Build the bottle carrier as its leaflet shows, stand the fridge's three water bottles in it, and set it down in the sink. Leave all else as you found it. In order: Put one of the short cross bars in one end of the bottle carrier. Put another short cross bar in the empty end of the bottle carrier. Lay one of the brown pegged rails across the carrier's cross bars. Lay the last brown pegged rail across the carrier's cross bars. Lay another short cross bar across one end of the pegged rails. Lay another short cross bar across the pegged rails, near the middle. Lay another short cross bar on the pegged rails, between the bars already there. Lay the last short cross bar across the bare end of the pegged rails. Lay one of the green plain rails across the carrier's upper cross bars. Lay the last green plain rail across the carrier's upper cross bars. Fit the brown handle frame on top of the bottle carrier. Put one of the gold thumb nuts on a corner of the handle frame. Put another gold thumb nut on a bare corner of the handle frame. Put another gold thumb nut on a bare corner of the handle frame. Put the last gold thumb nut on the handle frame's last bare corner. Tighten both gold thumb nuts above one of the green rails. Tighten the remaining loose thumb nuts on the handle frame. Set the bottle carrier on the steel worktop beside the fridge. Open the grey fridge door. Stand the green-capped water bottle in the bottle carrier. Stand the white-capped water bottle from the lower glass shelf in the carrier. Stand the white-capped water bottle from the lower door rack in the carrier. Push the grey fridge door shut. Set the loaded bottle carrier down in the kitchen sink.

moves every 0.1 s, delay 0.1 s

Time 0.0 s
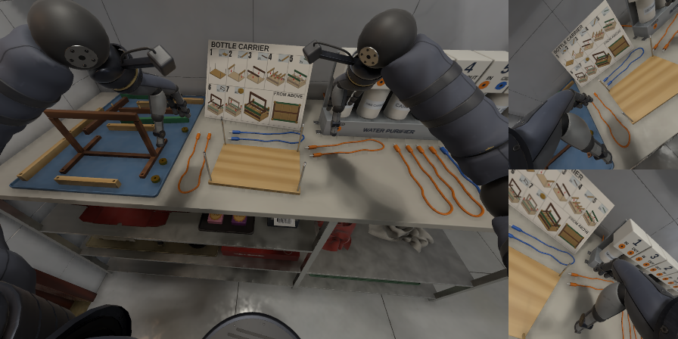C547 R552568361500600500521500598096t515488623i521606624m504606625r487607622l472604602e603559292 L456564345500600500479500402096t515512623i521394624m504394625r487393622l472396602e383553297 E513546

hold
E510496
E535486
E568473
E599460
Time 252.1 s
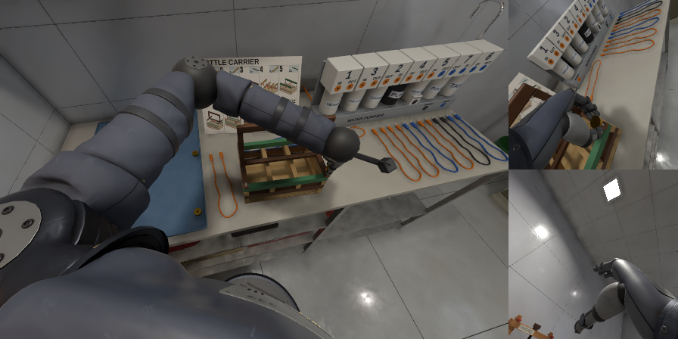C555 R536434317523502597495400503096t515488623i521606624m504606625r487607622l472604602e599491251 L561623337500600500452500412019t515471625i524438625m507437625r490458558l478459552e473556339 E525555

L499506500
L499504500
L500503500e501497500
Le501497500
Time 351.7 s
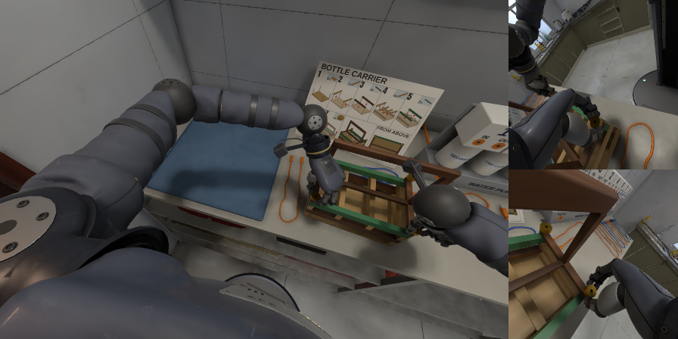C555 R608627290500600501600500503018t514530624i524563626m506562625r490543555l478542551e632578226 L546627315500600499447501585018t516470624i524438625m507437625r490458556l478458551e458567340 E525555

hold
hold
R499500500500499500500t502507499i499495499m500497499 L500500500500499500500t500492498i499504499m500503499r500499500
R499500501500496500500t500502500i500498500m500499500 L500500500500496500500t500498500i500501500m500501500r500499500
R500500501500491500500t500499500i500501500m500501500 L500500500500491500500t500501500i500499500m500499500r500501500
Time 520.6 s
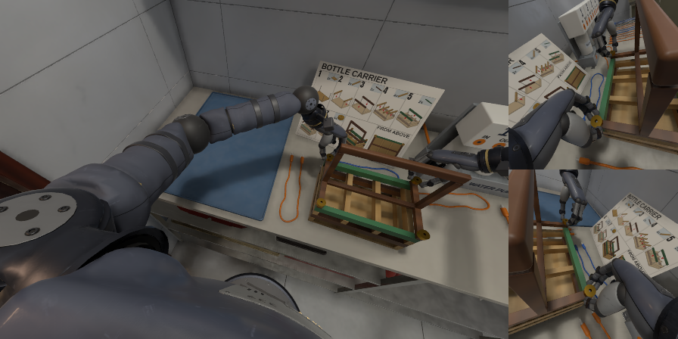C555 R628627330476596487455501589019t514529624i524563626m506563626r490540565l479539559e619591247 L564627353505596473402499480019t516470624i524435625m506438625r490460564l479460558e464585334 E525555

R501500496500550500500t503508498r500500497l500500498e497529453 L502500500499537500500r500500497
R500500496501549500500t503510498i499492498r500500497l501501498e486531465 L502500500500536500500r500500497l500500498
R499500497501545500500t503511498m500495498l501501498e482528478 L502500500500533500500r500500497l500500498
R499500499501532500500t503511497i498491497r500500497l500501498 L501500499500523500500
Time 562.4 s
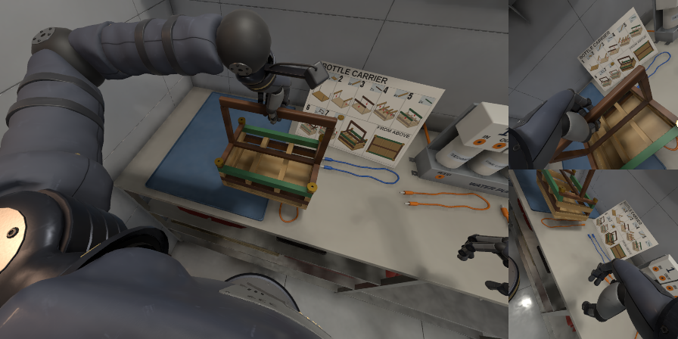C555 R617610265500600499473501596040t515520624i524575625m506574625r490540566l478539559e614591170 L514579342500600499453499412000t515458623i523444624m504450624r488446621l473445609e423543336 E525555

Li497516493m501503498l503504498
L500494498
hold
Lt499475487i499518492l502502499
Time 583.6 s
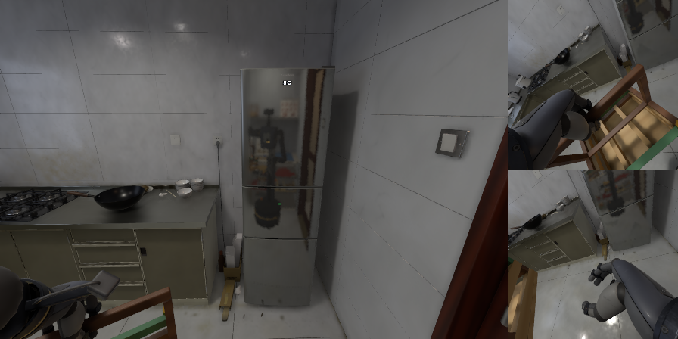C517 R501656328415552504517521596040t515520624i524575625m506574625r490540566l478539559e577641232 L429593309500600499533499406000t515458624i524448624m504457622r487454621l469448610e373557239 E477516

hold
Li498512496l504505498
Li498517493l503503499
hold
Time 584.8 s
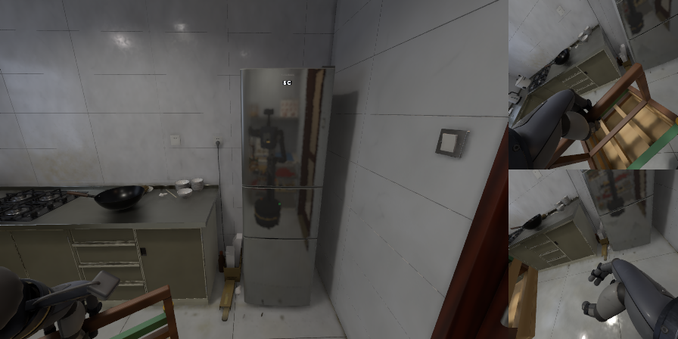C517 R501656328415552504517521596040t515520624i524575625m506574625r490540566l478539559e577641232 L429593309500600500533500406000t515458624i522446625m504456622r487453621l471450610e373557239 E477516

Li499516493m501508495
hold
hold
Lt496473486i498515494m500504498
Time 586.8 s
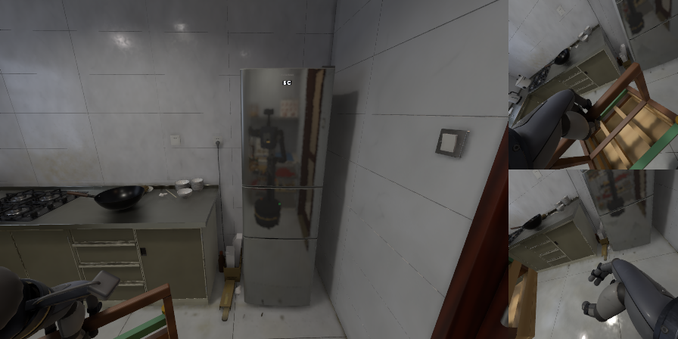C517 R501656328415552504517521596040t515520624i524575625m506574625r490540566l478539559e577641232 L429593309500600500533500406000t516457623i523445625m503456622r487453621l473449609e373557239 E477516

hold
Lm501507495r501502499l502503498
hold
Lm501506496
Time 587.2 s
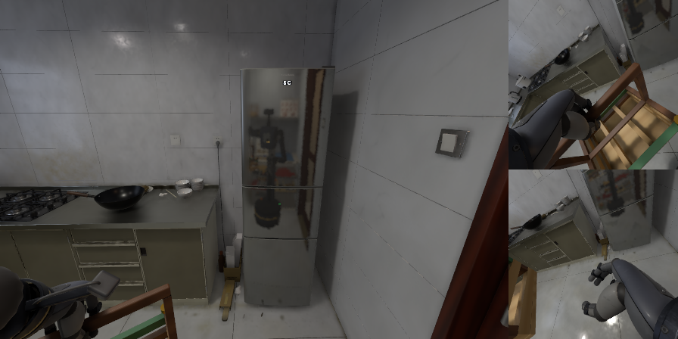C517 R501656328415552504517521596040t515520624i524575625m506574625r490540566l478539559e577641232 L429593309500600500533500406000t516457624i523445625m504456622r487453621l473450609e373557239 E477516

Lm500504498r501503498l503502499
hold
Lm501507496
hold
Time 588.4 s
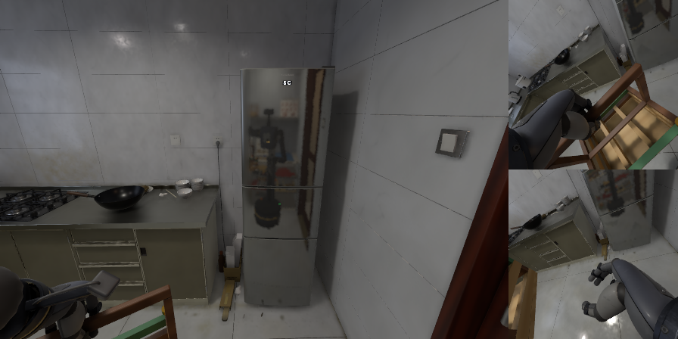C517 R501656328415552504517521596040t515520624i524575625m506574625r490540566l478539559e577641232 L429593309500600500533499406000t516457624i523445625m504456622r487453620l473448609e373557239 E477516

Lm501507496l502503498
Lt499474487m502509494l501503499
hold
Li503517493m501506497l499500500
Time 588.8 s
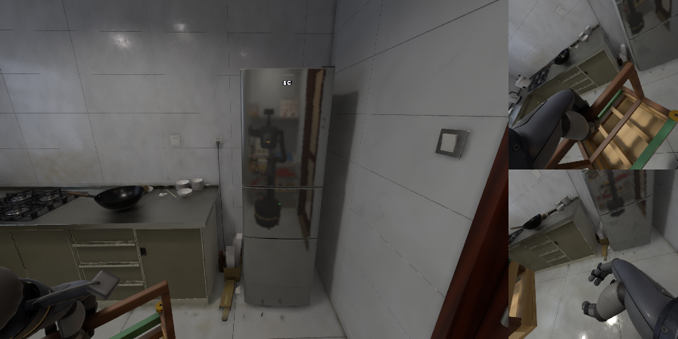C517 R501656328415552504517521596040t515520624i524575625m506574625r490540566l478539559e577641232 L429593309500600500533500406000t515457623i517445625m505456622r488454620l473451608e373557239 E477516

hold
Lm501508495l499501500
Li496515494m502509494l500502499
Lt497472485i495512495m502508494l501505498
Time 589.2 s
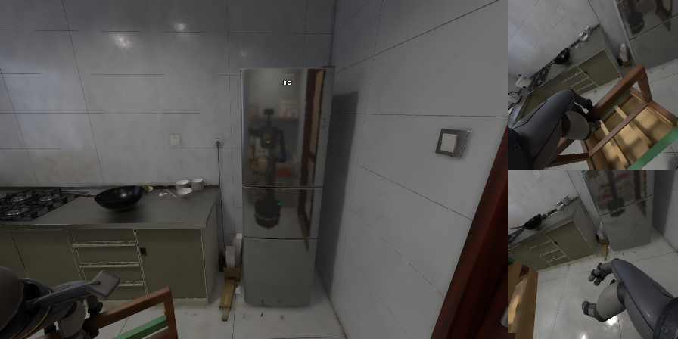C517 R501656328415552504517521596040t515520624i524575625m506574625r490540566l478539559e577641232 L429593309500600499533499406000t516458624i525448624m504457622r487453621l472448609e373557239 E477516

Lm500505497l502506498
hold
Lt497473487i499516493m500504498l502502499
Lm498499501
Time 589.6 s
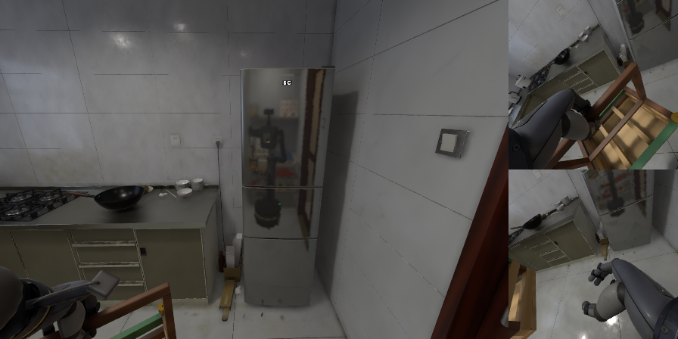C517 R501656328415552504517521596040t515520624i524575625m506574625r490540566l478539559e577641232 L429593309500600500533500406000t517457623i521445625m507456622r488454620l472452608e373557239 E477516

Lt496473486m498501500
Lm500505497
Lm501507495
hold
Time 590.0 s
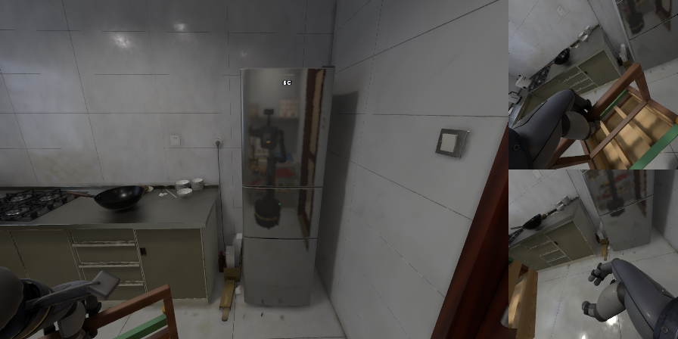C517 R501656328415552504517521596040t515520624i524575625m506574625r490540566l478539559e577641232 L429593309500600500533500406000t516457624i523446625m505455623r487453621l471449609e373557239 E477516

hold
Lm502509494l503503499
hold
hold
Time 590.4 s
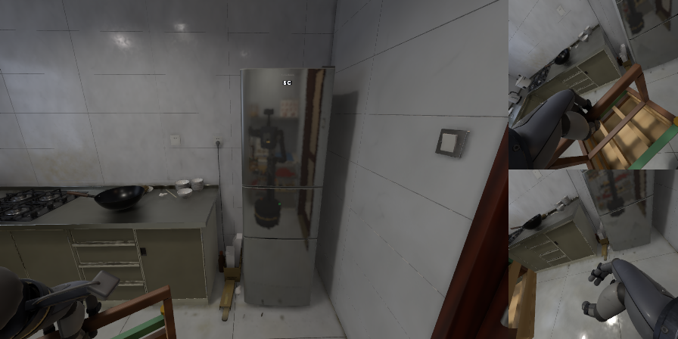C517 R501656328415552504517521596040t515520624i524575625m506574625r490540566l478539559e577641232 L429593309500600500533500406000t516457624i523446625m504457622r488454620l472450609e373557239 E477516

Lm501506496
hold
R501498499 L501493499
R501492499e499493499 L500487499e500491500
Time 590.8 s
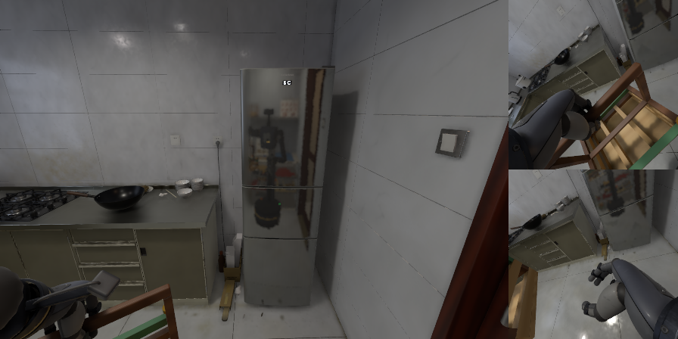C517 R501656328415552504517521596040t515520624i524575625m506574625r490540566l478539559e577641232 L429593309500600500533500406000t516457624i523446625m504457622r487453620l472449609e373557239 E477516

R501484499e499484499 L501479499e500482500
R501477499e500478500 L501472499e500476500
R501475499e500478501 L502470498e501475500
R501475499e500479501 L502470498e501475500
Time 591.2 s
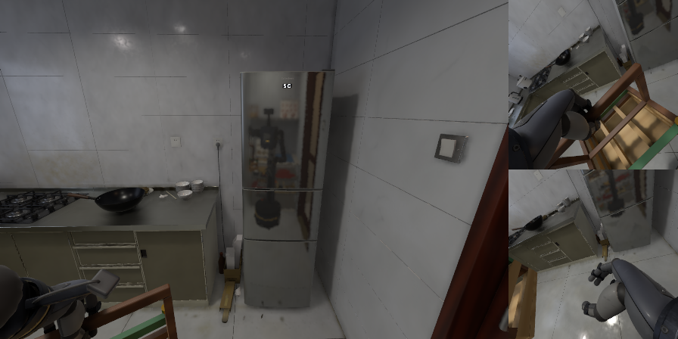C517 R501655328415552504517521596040t515520624i524575625m506574625r490540566l478539559e577641232 L429593309500600500533500406000t516457624i523446625m504457622r487453620l472449609e373557239 E477516

R501480499e500479499 L501475499e500477500
R501488499e501482499 L500483499e500483500
hold
hold
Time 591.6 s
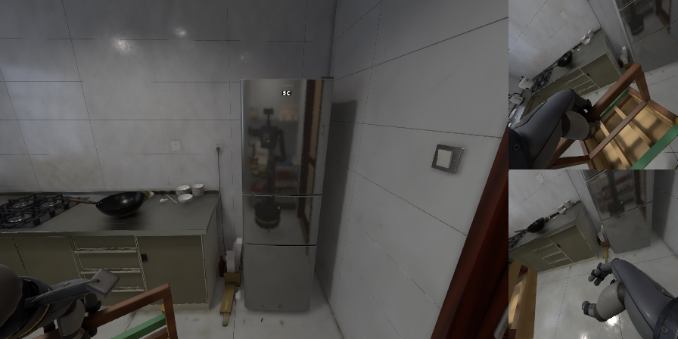C517 R501655328415552504517521596040t515520624i524575625m506574625r490540566l478539559e576641232 L429593309500600500533500406000t516457623i523446625m504457622r487453620l472449609e373557239 E477516

Lt498473486r501503499l504504498
hold
hold
Li497516493r501503498l503503499
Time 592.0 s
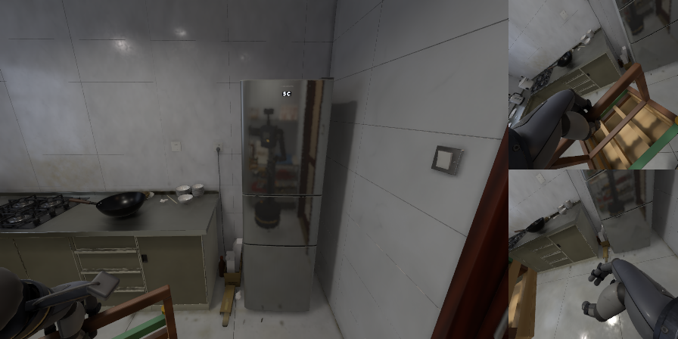C517 R501656328415552504517521596040t515520624i524575625m506574625r490540566l478539559e577641232 L429593309500600499533499406000t516457624i523446625m504457622r488454621l473450609e373557239 E477516

hold
B502500500
B509500498
B520500496
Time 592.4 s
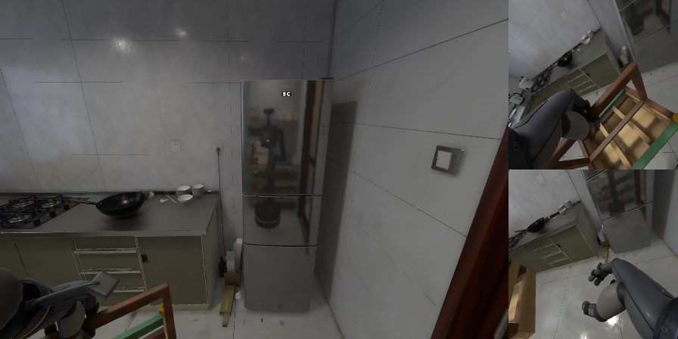C517 R501656328415552504517521596040t515520624i524575625m506574625r490540566l478539559e577641233 L429593309500600500533500406000t516457623i519445625m504457622r488454620l473451609e373557239 E477516

Ll501501499 B532500494
B542500493
L500497504 B551500491
Lt498474487r500501499l500501499 B558499489
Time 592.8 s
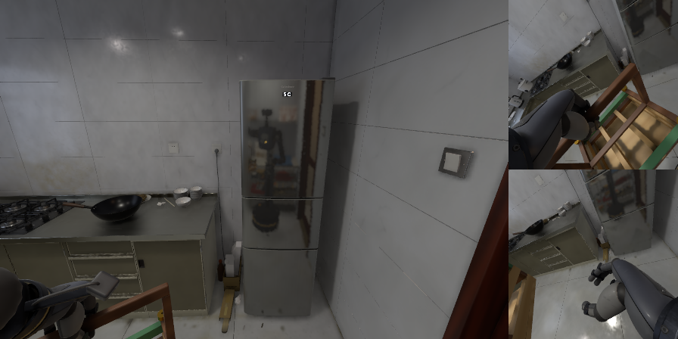C517 R501656328415552504518521596040t515520624i524575625m506574625r490540566l478539559e576641233 L429593309500600500533500406000t515457623i519445625m504457622r488455620l473450608e372557240 E477516

B563499488
B566499489
B568499490
B568499489
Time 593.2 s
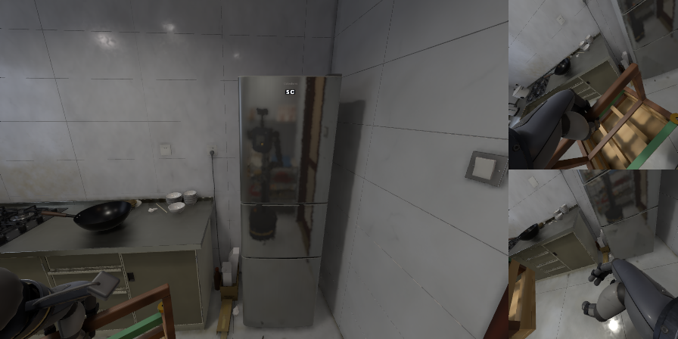C517 R501656328415552504517521596040t515520624i524575625m506574625r490540566l478539559e576641232 L429593309500600500533500406000t515457623i519445625m504457622r488454620l472450608e373557239 E477516

B565499490
Lt498473486r500501500l500501500 B560500490
B553500491
B546500492
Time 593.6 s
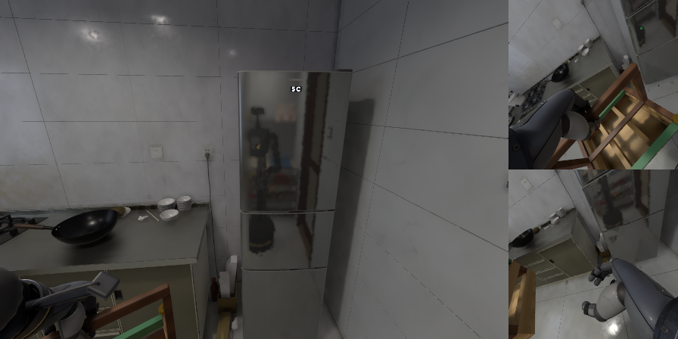C517 R501656328415552504517521596040t515520624i524575625m506574625r490540566l478539559e577641231 L430594309500600499533499406000t515457623i519445625m504456622r488454620l472450608e373557238 E477516

B536500492
B526500495
Ll500502500 B514500497
hold
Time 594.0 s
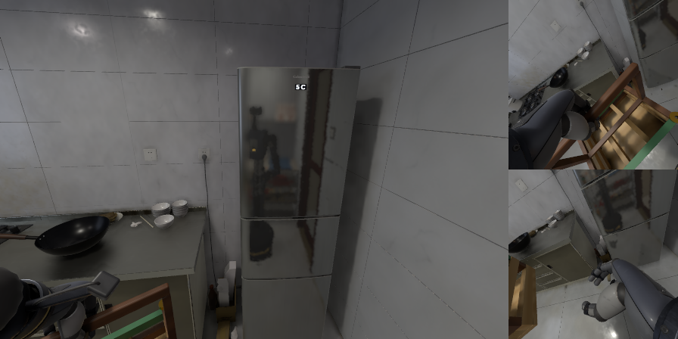C517 R501656327415552504517521596040t515520624i524575625m506574625r490540566l478539559e577641231 L430594309500600499533499406000t515457623i519445625m504456622r488454620l472450608e373557237 E477516

B501500500
Ll500503499
B503500500
B504500499
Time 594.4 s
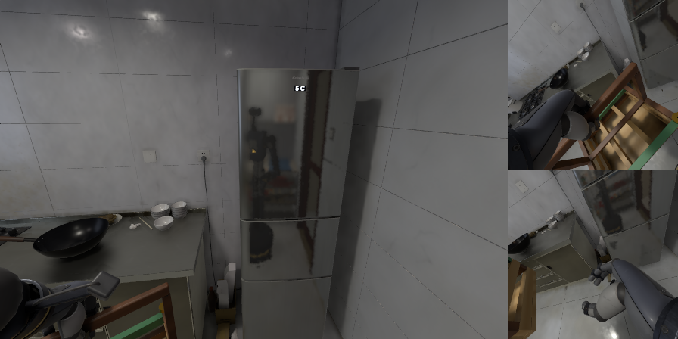C517 R501656328415552504517521596040t515520624i524575625m506574625r490540566l478539559e576641233 L429593309500600500533500406000t515457623i519445625m504456622r488454620l471451609e372558240 E477516

B506500499
B506500499
B507500499
B507500498
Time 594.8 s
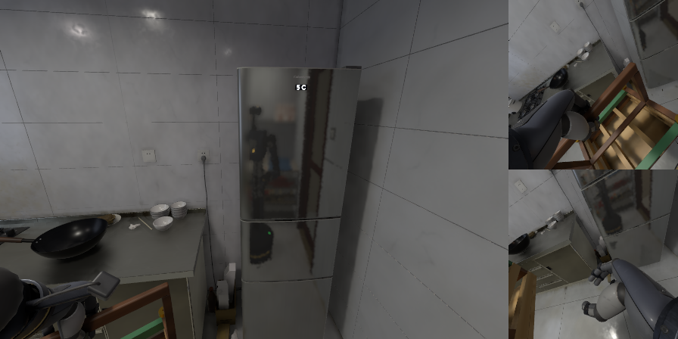C517 R501656328415552504517521596040t515520624i524575625m506574625r490540566l478539559e577641232 L429593309500600499533499406000t515457623i519445625m504456622r488454620l471451609e373557239 E477516

B508500498
B509500498
B510500499
B510500498
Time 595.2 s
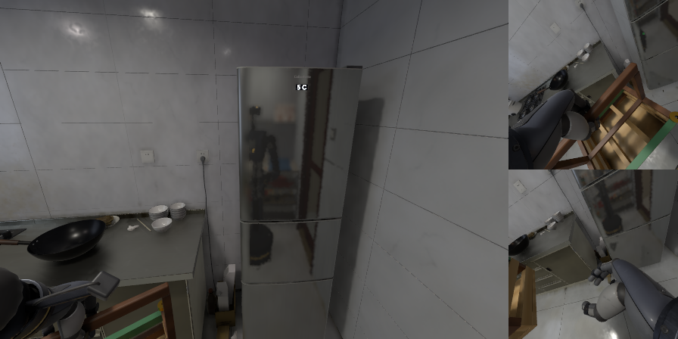C517 R501656328415552504517521596040t515520624i524575625m506574625r490540566l478539559e577641232 L429593309500600500533500406000t515457623i519445625m504456622r488454620l471451609e373557239 E477516

B511500498
B511500498
B511500498
B511500498
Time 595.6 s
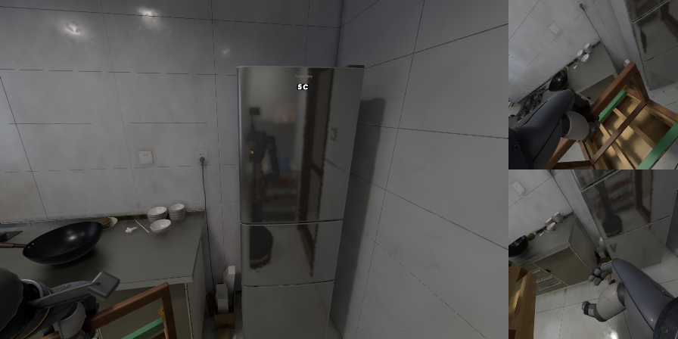C517 R501656328415552504517521596040t515520624i524575625m506574625r490540566l478539559e577641232 L429593309500600500533500406000t515457623i519445625m504456622r488454620l471451609e373557239 E477516

B511500498
B511500498
B510500498
B510500498
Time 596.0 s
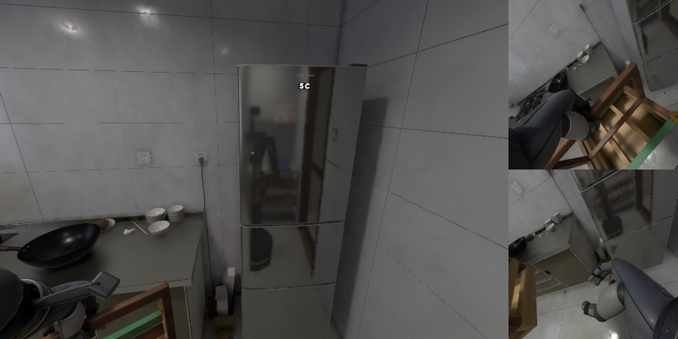C517 R501656328415552504517521596040t515520624i524575625m506574625r490540566l478539559e577641232 L429593309500600500533500406000t515457623i519445625m504456622r488454620l471451609e373557239 E477516

B510500499
B509500499
B508500499
B508500498
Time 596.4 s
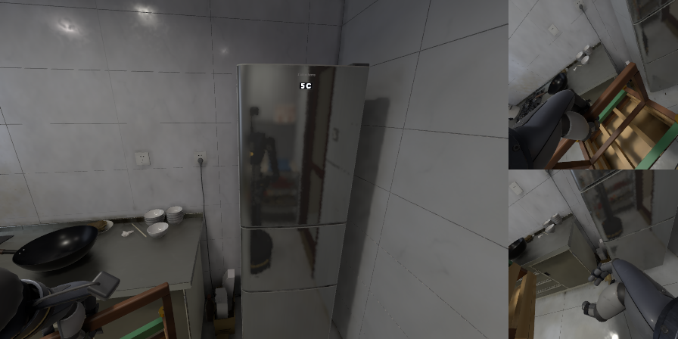C517 R501656328415552504517521596040t515520624i524575625m506574625r490540566l478539559e577641232 L429593309500600500533499406000t515457623i519445625m504456622r488454620l471451609e373557239 E477516

B507500498
Lt497473486m501506497 B506500499
B505500499
B505500500
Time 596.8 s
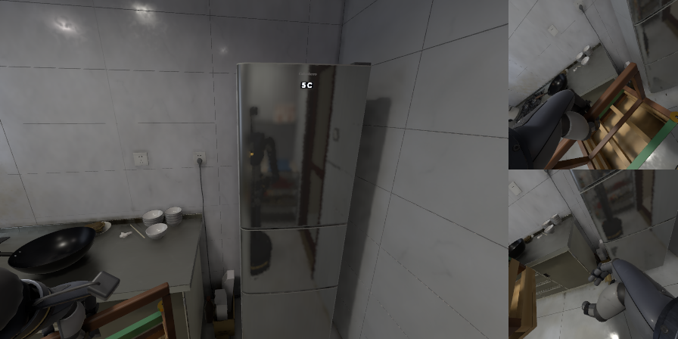C517 R501656328415552504517521596040t515520624i524575625m506574625r490540566l478539559e577641232 L429593309500600500533500406000t515457623i519445625m504456622r488454620l471451609e373557239 E477516

hold
B502500500
hold
hold
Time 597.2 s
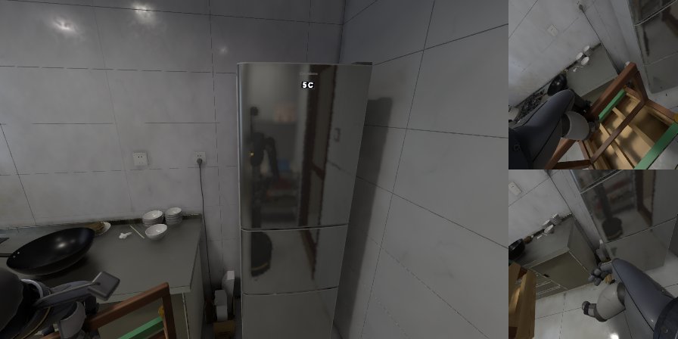C517 R501656328415552504517521596040t515520624i524575625m506574625r490540566l478539559e577641232 L430593309500600500533499406000t515457623i519445625m504456622r488454620l471451609e373557239 E477516

Lm501507496r499500500
B501500500
Lm501506496
Lm500504498 B502500500
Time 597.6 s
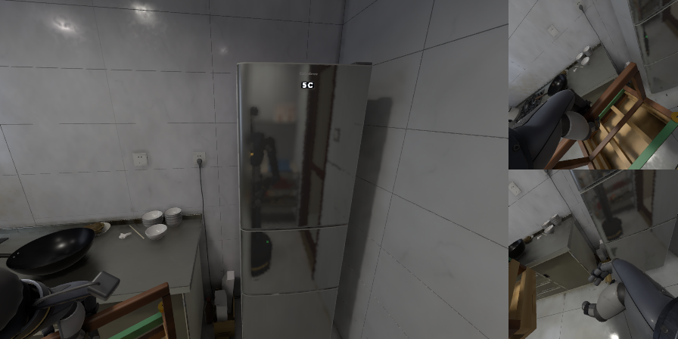C517 R501656328415552504517521596040t515520624i524575625m506574625r490540566l478539559e577641232 L429593309500600500533500406000t515457623i519445625m505456622r487454620l471451609e373557239 E477516

hold
Lt496474486m501506496r501500501l500503499 B503500499
hold
Li501517492r502504499l498502500 B503500499
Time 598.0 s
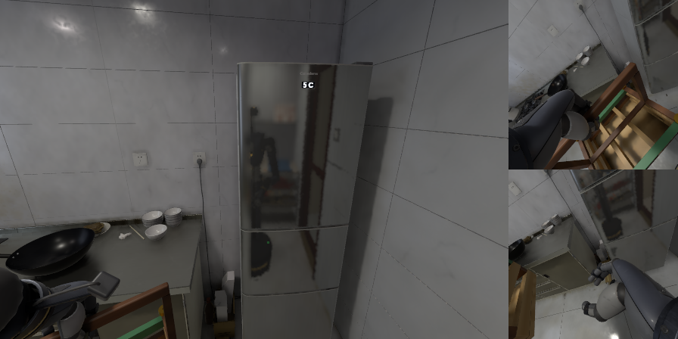C517 R501656328415552504517521596040t515520624i524575625m506574625r490540566l478539559e577641232 L429593309500600500533500406000t515457623i519445625m504456622r487453621l471451609e373557239 E477516

B503500499
B504500499
Lt495471485i494511495r500502499l500504498 B504500499
Li494507497r500503498l501507498 B504500500
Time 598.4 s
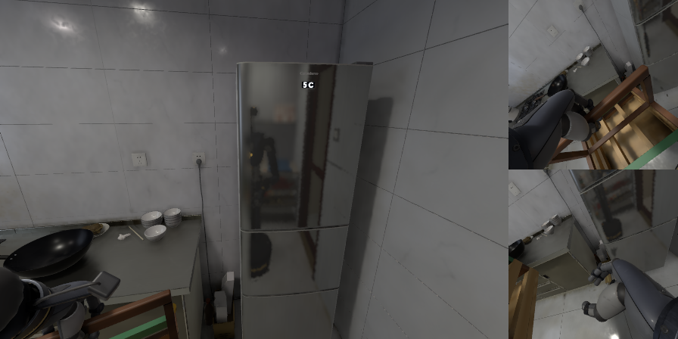C517 R501656328415552504517521596040t515520624i524575625m506574625r490540566l478539559e577641232 L429593309500600499533500406000t515460624i526450623m504457621r488454622l469448610e373557239 E477516

B504500500
Lt496473487i498514495l503505498 B505500500
Li498518493 B505500499
B505500499
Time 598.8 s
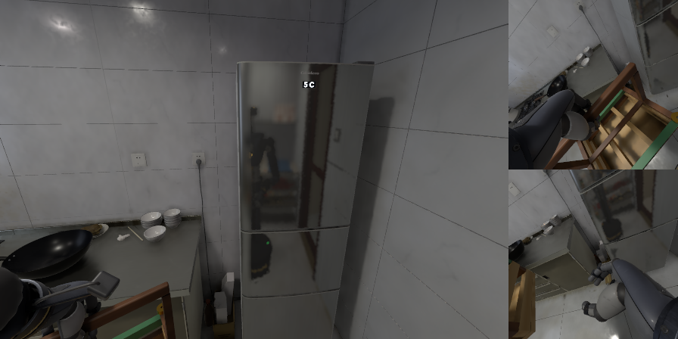C517 R501656328415552504517521596040t515520624i524575625m506574625r490540566l478539559e577641232 L429593309500600500534500406000t515457623i522444625m504456622r488455620l470452609e373557239 E477516

Lt496473486r500501500 B505500499
B505500499
Ll504504498 B505500499
B506500499
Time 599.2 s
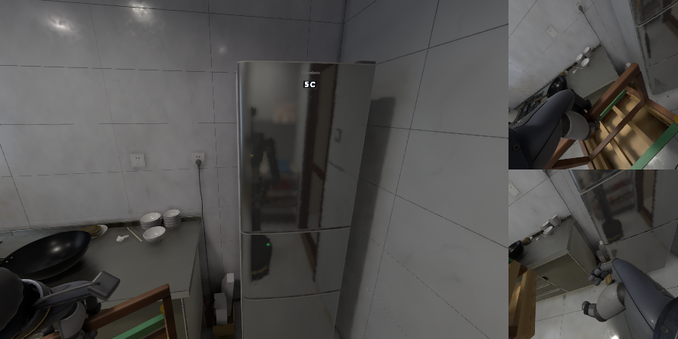C517 R501656328415552504517521596040t515520624i524575625m506574625r490540566l478539559e577641232 L430593309500600500533500406000t515457624i522445625m504456622r487454621l470451609e373557239 E477516

B506500499
B506500499
B505500499
B505500499
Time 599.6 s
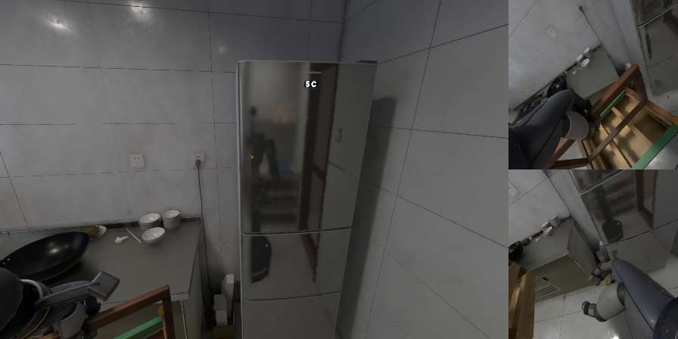C517 R501656328415552504517521596040t515520624i524575625m506574625r490540566l478539559e577641232 L429593309500600500533500406000t515457624i522445625m504457622r487455621l470451609e373557239 E477516

Li498517492l505504498 B505500499
B506500499
B506500499
B506500499
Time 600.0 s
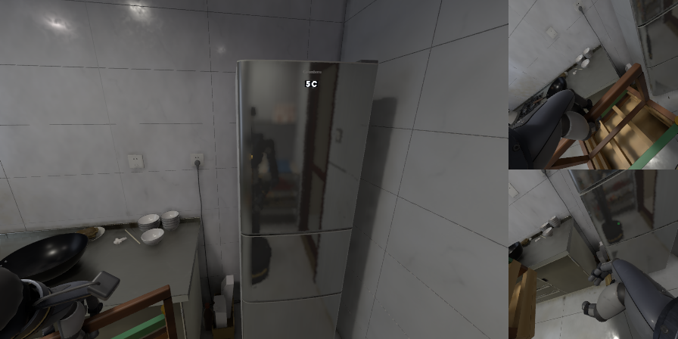C517 R501656328415552504517521596040t515520624i524575625m506574625r490540566l478539559e577641232 L429593309500600500533500406000t515459624i525447624m504457621r487455621l471450609e372557239 E477516

Li494513494m501504498l505505498 B505500499
B505500499
B504500499
Lt497471486m500502499 B504500499
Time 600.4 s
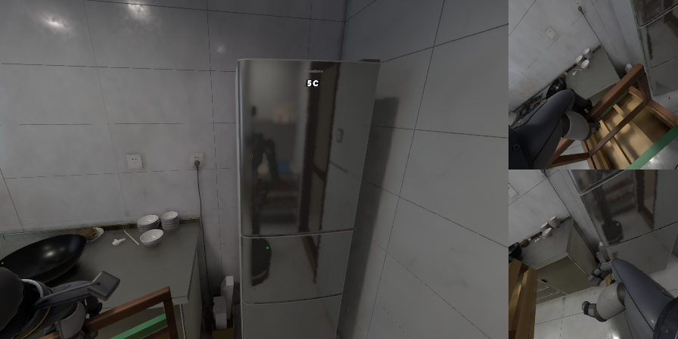C517 R501656328415552504517521596040t515520624i524575625m506574625r490540566l478539559e577641232 L430593309500600500533499406000t515458624i523447624m505457622r487454621l472450609e373557239 E477516

B504500499
B505500499
Lt496472486i498517493m500504498l502503498 B504500500
B504500500
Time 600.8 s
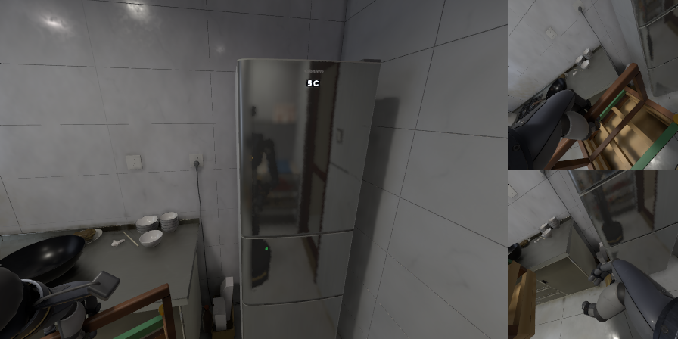C517 R501656328415552504517521596040t515520624i524575625m506574625r490540566l478539559e577641232 L429593309500600500533500406000t515458624i522446625m505456623r487455621l473451609e373557239 E477516

Lm501505497 B503500500
Li495517492m501506496 B503500499
Lt497471485m500502498 B502500499
Lm499499501 B502500499
